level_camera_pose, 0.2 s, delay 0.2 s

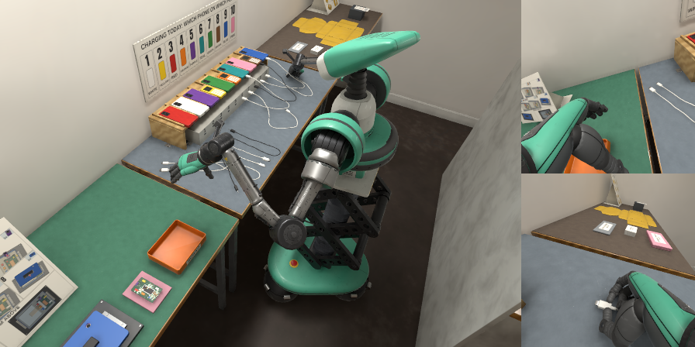R 237 1017 1833, -37 90 22, 52 0 85, 1, tips 17 34 106, 19 58 108, 7 44 67, -9 40 59, -21 40 54. L -175 812 769, 1 98 18, 100 0 -4, 96, tips 15 12 123, 21 -106 124, 4 -106 125, -13 -107 122, -28 -104 102. Base. Camera 1014, 5 72 70, 100 -6 0
R559754708463590522552500585001t500500500i500500500m500500500r500500500l500500500 L456703442501598518600500496096t500500500i500500500m500500500r500500500l500500500 B500500500

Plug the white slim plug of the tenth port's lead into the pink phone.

R559753708463590523552500585000t503517490i503484490m500500497r500500499l500501498
